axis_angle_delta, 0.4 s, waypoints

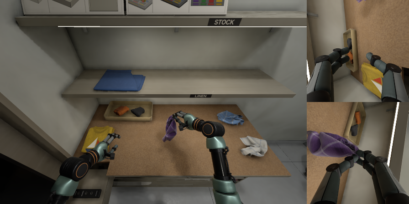R 588 -133 1088, 71 50 -49, 41 27 87, 0, tips 0 -7 146, 12 4 147, -12 2 147. L 464 209 1021, 75 -34 -56, -55 13 -82, 40, tips 0 29 145, 12 -28 147, -12 -28 146. Base. Head 0 42. Camera 136 1 1619, 74 0 -67, 0 -100 0

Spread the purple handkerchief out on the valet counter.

right position: -2.5 3.3 1.8; rotation: 0.21 -0.26 0.94 8.4; thumb: 0.0 2.6 -1.5; index: 0.0 -1.9 -1.0; middle: 0.0 -2.1 -1.2
left position: -1.2 -3.9 -2.4; rotation: -0.21 -0.40 -0.89 17.1; gripper: 4.0; thumb: 0.0 0.0 0.0; index: 0.0 0.0 0.0; middle: 0.0 0.0 0.0
base: 0.0 0.0 0.0
